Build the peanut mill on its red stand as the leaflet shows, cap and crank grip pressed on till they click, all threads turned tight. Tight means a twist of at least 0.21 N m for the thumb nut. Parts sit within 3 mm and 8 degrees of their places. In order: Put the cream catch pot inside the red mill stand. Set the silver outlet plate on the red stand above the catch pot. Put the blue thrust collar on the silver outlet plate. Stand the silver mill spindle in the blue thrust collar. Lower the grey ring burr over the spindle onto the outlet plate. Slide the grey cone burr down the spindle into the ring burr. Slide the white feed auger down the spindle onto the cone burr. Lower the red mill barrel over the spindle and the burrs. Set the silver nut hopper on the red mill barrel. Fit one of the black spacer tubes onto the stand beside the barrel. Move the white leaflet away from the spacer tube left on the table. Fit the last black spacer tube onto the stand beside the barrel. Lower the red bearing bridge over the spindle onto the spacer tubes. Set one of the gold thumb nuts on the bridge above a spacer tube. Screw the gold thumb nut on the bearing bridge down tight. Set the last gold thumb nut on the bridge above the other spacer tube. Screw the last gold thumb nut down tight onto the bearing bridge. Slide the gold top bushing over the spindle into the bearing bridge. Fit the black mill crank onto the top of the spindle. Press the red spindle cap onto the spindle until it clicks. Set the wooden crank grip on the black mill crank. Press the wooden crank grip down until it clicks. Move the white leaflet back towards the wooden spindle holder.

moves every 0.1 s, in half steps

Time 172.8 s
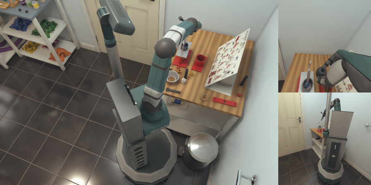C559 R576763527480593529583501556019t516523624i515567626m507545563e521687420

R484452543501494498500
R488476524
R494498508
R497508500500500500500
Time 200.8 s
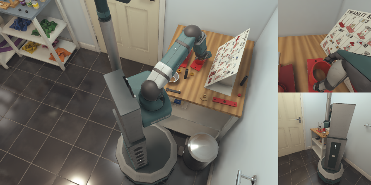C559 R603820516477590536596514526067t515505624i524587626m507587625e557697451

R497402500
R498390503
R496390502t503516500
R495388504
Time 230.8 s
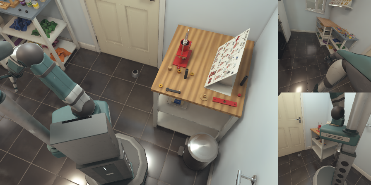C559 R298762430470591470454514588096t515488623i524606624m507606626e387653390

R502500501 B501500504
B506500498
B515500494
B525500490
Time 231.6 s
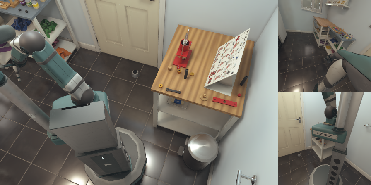C559 R297762453469591471458514590096t515488623i524606624m507606626e385653410

R500500503 B563499479
B568499476
B571498475
B573498473
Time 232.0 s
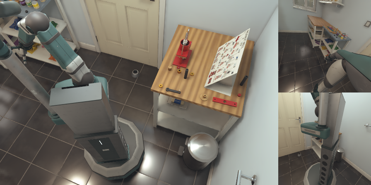C559 R299762488467591473464514592096t515488623i524606624m507606626e384653439

B574498474
B574498475
B573498475
B571498476
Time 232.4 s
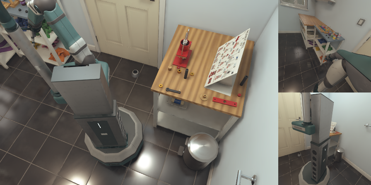C559 R304762527465591476471514595096t515488623i524606624m507606626e385653471

B567499478
B561499479
B555499480
B549499482
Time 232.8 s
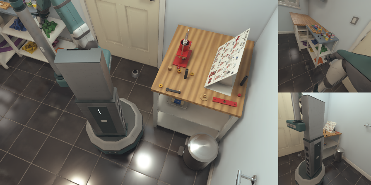C559 R310762559464591478477514596096t515488623i524606624m507606626e388653499

B541499486
B533499489
B524500492
R500498497 B514500496
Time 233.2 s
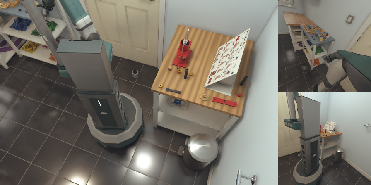C559 R315762577463591479480514597096t515488623i524606624m507606626e390653514

hold
hold
hold
hold
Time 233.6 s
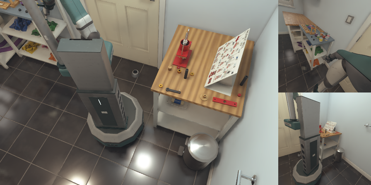C559 R315762578463591479480514597096t515488623i524606624m507606626e390653515

hold
hold
R521508505502504501500t500502501i500498501m500498500
R544516514503506502500t500511501i500488501m500489500
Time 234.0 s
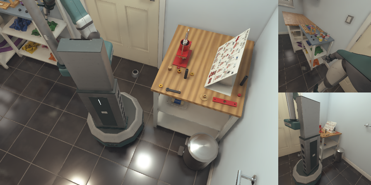C559 R315762579463591479481514597096t515488623i524606624m507606626e391653515

R569526524506510502500t500511501
R584532530508514503500t500513501i500488500m500489500
R595536533509516501500i500490500m500489500
R599538533509518501500i500489500m500489500
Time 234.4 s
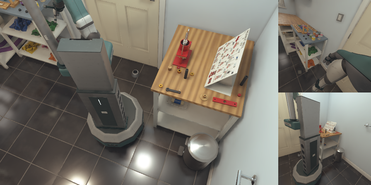C559 R330768584460591487489509599076t515502627i523591626m506593626e394653517

R601538534509518501500t500502498i500489500m500488500
R602540536510520500500t500507499i500489500m500488500
R602540536510520500500t500509500i500488500m500488500
R602540536510520500500t500511500i500488500m500487500
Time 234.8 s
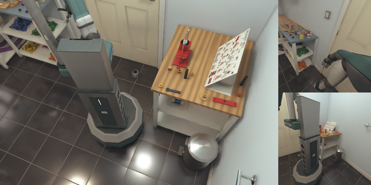C559 R352777591458591499503502600051t515510625i523575626m506576626e398654523

R604538537510520500500t500511500i500494500m500494500
R604540537511520498500t500510500i500495500m500494500
R602540536511522498500t500511500
R602540536510522497500t500501499i500496499m500497499
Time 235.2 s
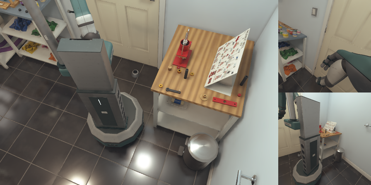C559 R372785599459590512518495598031t515522625i523567626m506568626e402658532

R603538534510522497500t500505499i500496499m500496499
R605538535510522497500t500502500i500499500m500499500
R602540536511522495500t500507499i500499500m500498499
R602540536511520495500t501509498i500497499m500497498
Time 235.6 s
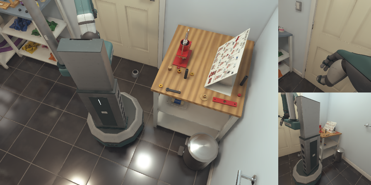C559 R392792606463590524532488594024t515526624i524565625m506565625e408665543

R602540536509520494500t500501500i500502500m500501500
R603540534509520494500
R603538534509520494500
R603540534509520494500
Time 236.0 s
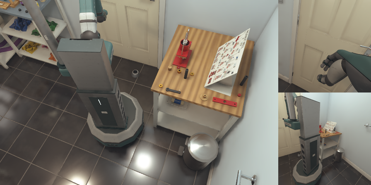C559 R412800613470589534544482588023t515528624i524566625m506566625e417674553

R601538534509518494500
R601538534509518494500
R601540534509518491500
R601540534509516491500
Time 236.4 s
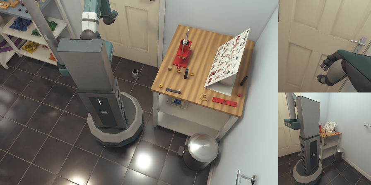C559 R432808621478588542554474581024t515528624i524566625m506566625e428684560

R601538534509516491500
R600538532507516493500
R597538532506514492500
R590536529506512492500
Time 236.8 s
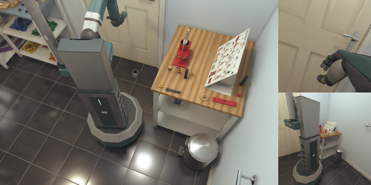C559 R451816628487587548560468573024t515528624i524566625m506566625e439695563

R576528524505510493500
R557520516503508495500
R533510509502504497500
hold
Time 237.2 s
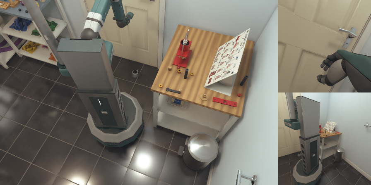C559 R463821632493586551563464569024t515528624i524566625m506566625e445701564

hold
hold
R500502500
R500508500e500508500
R500514500e500516500
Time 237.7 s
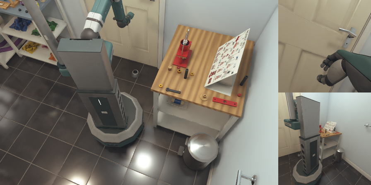C559 R464821632493586551563464569024t515528624i524566625m506566625e445702564

R500522500e500524500
R500530500e500530500
R500538500e500540500
R500544500e500546500
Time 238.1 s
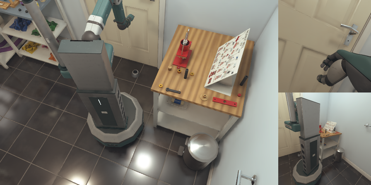C559 R464828632493586551563464569024t515528624i524566625m506566625e445708564

R500550500e500552503
R500552500e502552504
R500546500e500548503
R500540500e500542500
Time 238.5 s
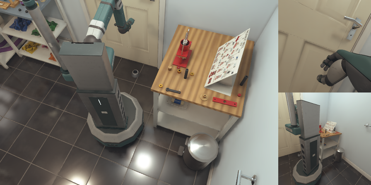C559 R464838632493586551563464569024t515528624i524566625m506566625e445719565

R500540500e500542500
R500542500e500544500
R500544500e500546500
R500544500e500546500
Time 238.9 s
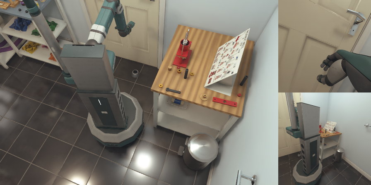C559 R464847632493586551563464569024t515528624i524566625m506566625e445727565

R500542500e500544500
R500544500e500546500
R500546500e500548500
R500544500e500546500
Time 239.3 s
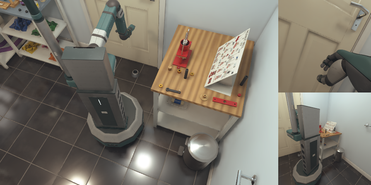C559 R464856632493586551563464569024t515528624i524566625m506566625e445737565

R500546500e500546500
R500544500e500546500
R500546500e500546500
R500542500e500544500
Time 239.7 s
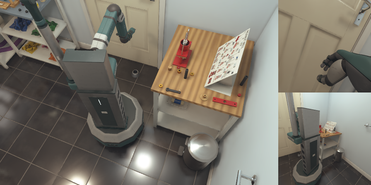C559 R464865632493586551562464569024t515528624i524566625m506566625e445746565

R501546498e502546501
R500540500e500542500
R500542500e500542500
R500540500e500542500
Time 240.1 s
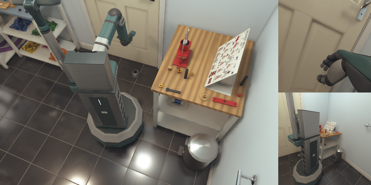C559 R464874632493586551563464569024t515528624i524566625m506566625e445755565

R500540500e500542500
R500540500e500542500
R500544500e500544500
R500542500e500544500
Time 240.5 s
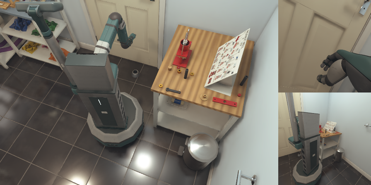C559 R464883632493586551563464569024t515528624i524566625m506566625e445763565

R500544500e500544500
R500544500e500546500
R500546500e500548500
R500546500e500548500
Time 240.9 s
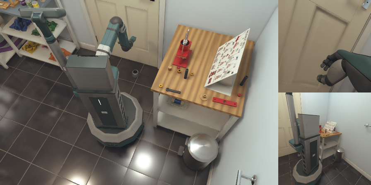C559 R464892632493586551563464569024t515528624i524566625m506566625e445773565

R500546500e500546500
R500544500e500544500
R500538500e500538500
R501530498e500532497
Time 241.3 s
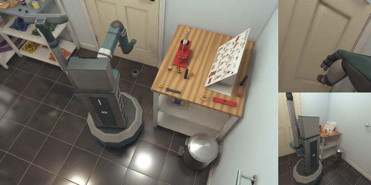C559 R464901632493586551563464569024t515528624i524566625m506566625e445782565

R500522500e498524496
R500516500
hold
hold
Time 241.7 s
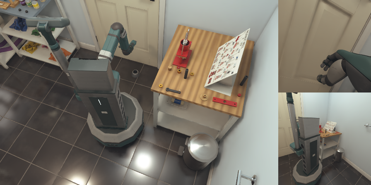C559 R464904632493586551563464569024t515528624i524566625m506566625e445785564

hold
hold
hold
R500504500e500506500
R500510500e500512500
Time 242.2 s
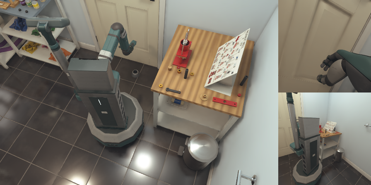C559 R464905632493586551563464569024t515528624i524566625m506566625e445785564

R500518500e500520500
R500526500e500528500
R500534500e500536500
R500542500e500542500
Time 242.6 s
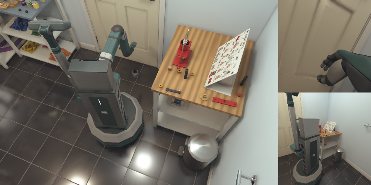C559 R464911632493586551563464569024t515528624i524566625m506566625e445790564

R500548500e502548501
R500554500e502554504
R500548500e500548503
R500542500e500544500
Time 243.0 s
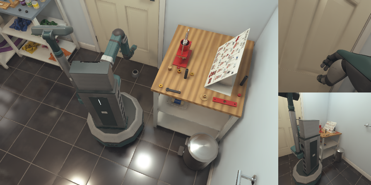C559 R464921632493586551563464569024t515528624i524566625m506566625e445801565

R500542500e500544500
R500544500e500546500
R500544500e500546500
R500544500e500546500
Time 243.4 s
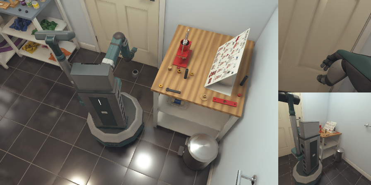C559 R464930632493586551563464569024t515528624i524566625m506566625e445810565

R500542500e500544500
R500544500e500544500
R500542500e500544500
R500546500e500546500
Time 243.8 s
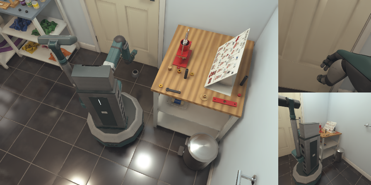C559 R464939632493586551562464569024t515528624i524566625m506566625e445819565

R500546500e502548501
R500542500e500544500
R500542500e500544500
R501544498e500544500
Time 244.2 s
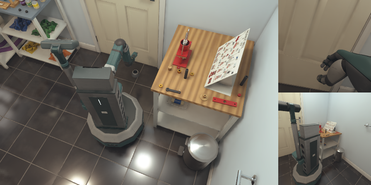C559 R464948632493586551562464569024t515528624i524566625m506566625e445828565

R500542500e500544500
R500544500e500544500
R500544500e500544500
R500544500e500546500
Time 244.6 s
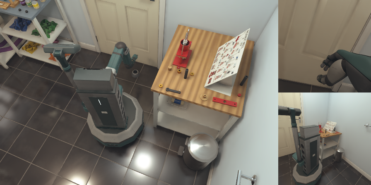C559 R464957632493586551563464569024t515528624i524566625m506566625e445837565

R500544500e500546500
R500546500e500546500
R500544500e500546500
R500544500e500544500
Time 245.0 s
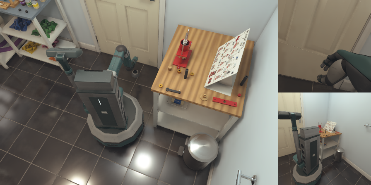C559 R464966632493586551563464569024t515528624i524566625m506566625e445846565

R500542500e500544500
R500542500e500544500
R500544500e500546500
R500546500e500548500
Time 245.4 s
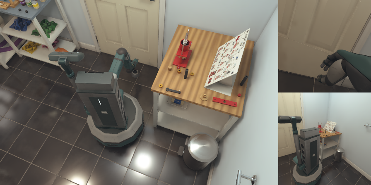C559 R464975632493586551563464569024t515528624i524566625m506566625e445855565

R500546500e500546500
R500544500e500546500
R500540500e500542500
R500534500e500536497
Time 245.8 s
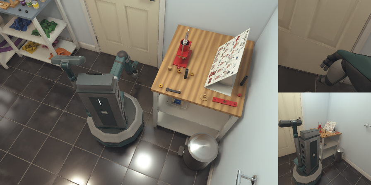C559 R464984632493586551562464569024t515528624i524566625m506566625e445864565

R500526500e500528497
R501520498e500520497
hold
R500506500
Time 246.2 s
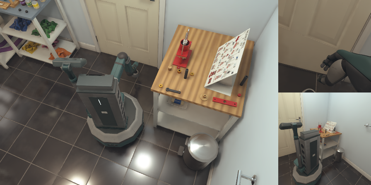C559 R464987632493586551563464569024t515528624i524566625m506566625e445868564

hold
hold
hold
R502518501
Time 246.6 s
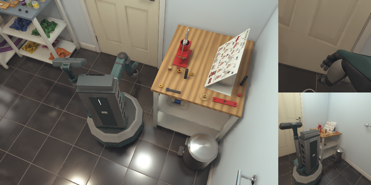C559 R464988632493586551563464569024t515528624i524566625m506566625e445868564

R502536504
R504554508501500498500
R505560511500498497500
R505566511
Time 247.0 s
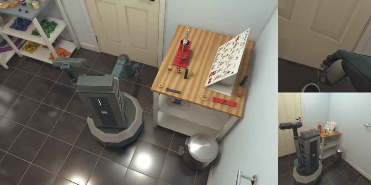C559 R465999634494586551562463570024t515528624i524566625m506566625e446878567

R505564511
R506556509501500498500
R505544506
R503528502
